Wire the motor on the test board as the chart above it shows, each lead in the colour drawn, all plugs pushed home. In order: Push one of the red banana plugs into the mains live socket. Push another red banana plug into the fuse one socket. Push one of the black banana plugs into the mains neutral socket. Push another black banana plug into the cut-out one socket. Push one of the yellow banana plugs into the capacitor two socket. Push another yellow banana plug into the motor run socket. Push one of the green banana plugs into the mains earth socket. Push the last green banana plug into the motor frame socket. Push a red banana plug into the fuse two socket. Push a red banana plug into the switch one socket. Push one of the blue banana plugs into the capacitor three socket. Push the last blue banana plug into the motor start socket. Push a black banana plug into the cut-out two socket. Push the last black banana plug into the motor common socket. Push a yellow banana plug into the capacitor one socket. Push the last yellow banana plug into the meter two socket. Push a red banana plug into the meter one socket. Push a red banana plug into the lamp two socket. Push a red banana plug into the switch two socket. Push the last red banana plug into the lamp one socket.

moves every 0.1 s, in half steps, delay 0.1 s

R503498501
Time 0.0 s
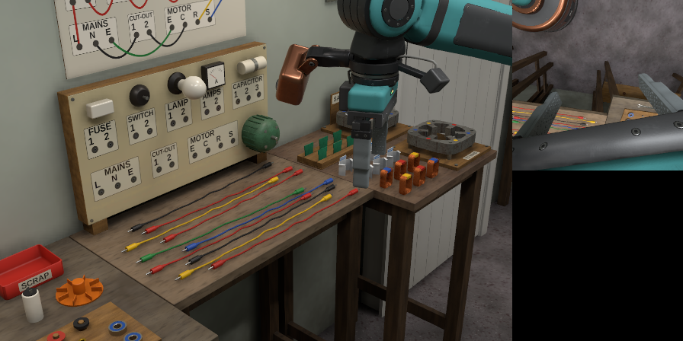C525 R540597453500600500463500407110

B500503500
B500511500
B500522500
B500534500
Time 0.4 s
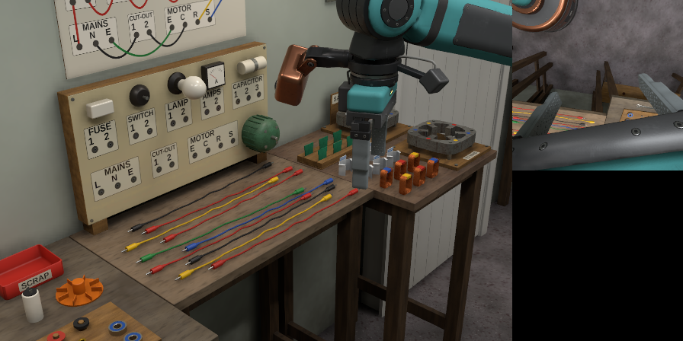C525 R539596451500600500463500407110

B500544500
B500553500
B500560500
B500566500
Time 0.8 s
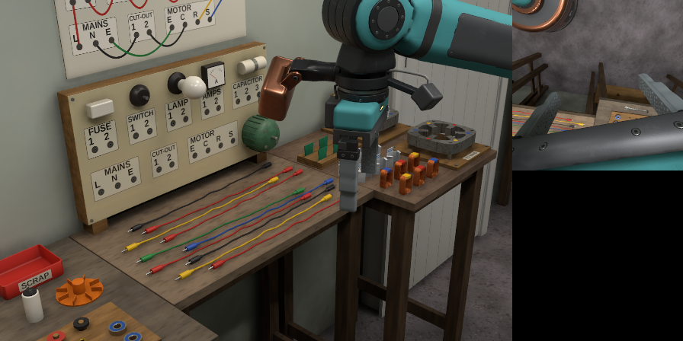C525 R532597434500600500463500407110

B500570500
B500572500
B500572500
B500570500
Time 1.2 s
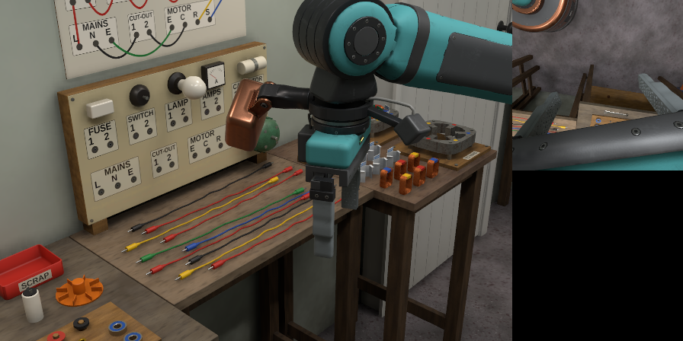C525 R522597407500600500463500407110

B500566500
B500560500
B500553500
B500544500
